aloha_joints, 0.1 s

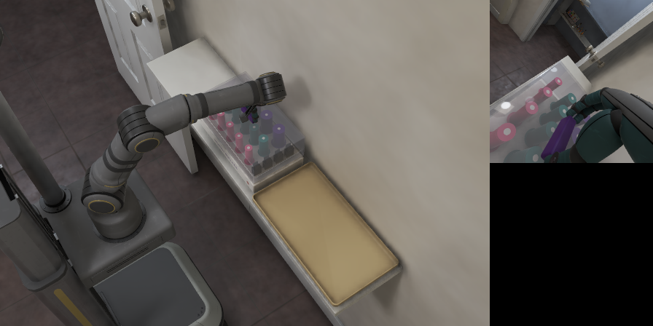R joints 34 24 25 78 27 85 -105, 485 -15 157, 5 0 -100, 2 100 0, 55, tips 13 4 105, 18 71 105, 4 72 105. Torso joints 478. Base. Camera -10 -832 1347, 28 48 -83, 83 -56 -4
[0.593, 0.421, 0.428, 1.357, 0.476, 1.487, -1.825, 0.68, 0.013, 0.004, 0.105, 0.018, 0.071, 0.105, 0.004, 0.072, 0.105, 0.478, 0.000, 0.000, 0.000]

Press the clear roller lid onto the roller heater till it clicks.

[0.600, 0.403, 0.429, 1.385, 0.485, 1.465, -1.835, 0.49, 0.014, 0.025, 0.103, 0.018, 0.058, 0.104, 0.003, 0.063, 0.104, 0.478, 0.000, 0.000, 0.000]
